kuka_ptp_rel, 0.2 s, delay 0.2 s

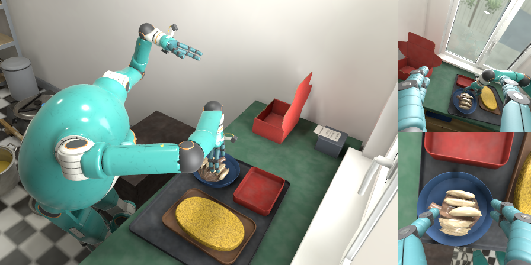R joints 119 29 -81 86 -94 89 9, 515 45 93, 18 -9 -98, -28 -96 4, 96, tips 0 -57 145, 12 56 147, -12 56 146. L joints 15 69 76 138 -76 72 -53, 363 322 410, 85 -49 -18, -42 -84 34, 126, tips 0 75 145, 12 -74 147, -12 -74 147. Torso joints 402. Base. Camera 439 -921 986, -1 79 -62, 100 6 6

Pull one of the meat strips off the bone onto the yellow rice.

R: PTP_REL {A1 -0.63, A2 -0.71, A3 -0.76, A4 0.14, A5 -0.62, A6 -0.11, A7 1.52}
R: GRIP(91.0)
R: SET_thumb({thumb_x 0.0, thumb_y -0.5, thumb_z 1.0})
R: SET_index({index_x 0.0, index_y -0.8, index_z 0.0})
R: SET_middle({middle_x 0.0, middle_y -0.9, middle_z -0.1})
